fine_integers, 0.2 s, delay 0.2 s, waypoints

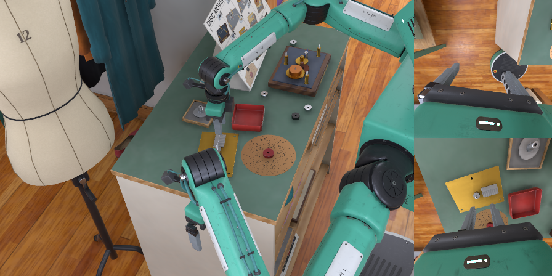R 577 129 112, 0 0 -100, 34 -94 0, 34. L 348 489 224, 0 0 -100, 0 -100 0, 110. Base. Camera -75 965 1209, 44 -52 -73, -82 -57 -9
57688,12945,11231,30917,5495,23,3440,34789,48885,22404,31389,-5,-24,11000,0,0,0

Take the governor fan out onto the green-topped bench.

57371,8044,12828,31304,2586,-61,3440,34796,48776,22426,31404,-8,-17,11000,-6,48,2
